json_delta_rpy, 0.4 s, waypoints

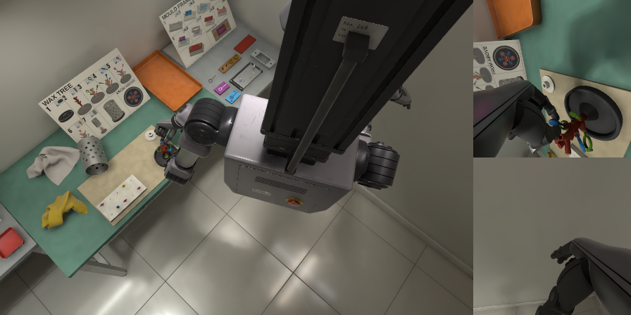R 584 -423 273, 6 -1 -100, 56 -83 4, 96, tips 15 -12 123, 26 105 124, 5 106 125, -16 106 122, -40 102 103. L 189 518 97, -80 26 -55, -54 -71 45, 0, tips 15 -35 124, 21 -57 125, 5 -44 66, -12 -42 59, -28 -39 53. Base. Camera -347 65 1432, 39 7 -92, 27 -96 4

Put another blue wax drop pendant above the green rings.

{"right": {"position": {"x": -0.1, "y": -0.2, "z": 0.0}}, "left": {"position": {"x": 5.7, "y": 3.9, "z": 5.0}, "grip": 0.04, "thumb": {"thumb_x": 0.3, "thumb_y": 2.5, "thumb_z": 0.2}, "index": {"index_x": 0.1, "index_y": -1.0, "index_z": 0.7}, "middle": {"middle_x": 0.0, "middle_y": 0.0, "middle_z": -0.1}, "ring": {"ring_x": 0.1, "ring_y": 0.0, "ring_z": -0.1}, "little": {"little_x": 0.2, "little_y": -0.1, "little_z": -0.1}}}
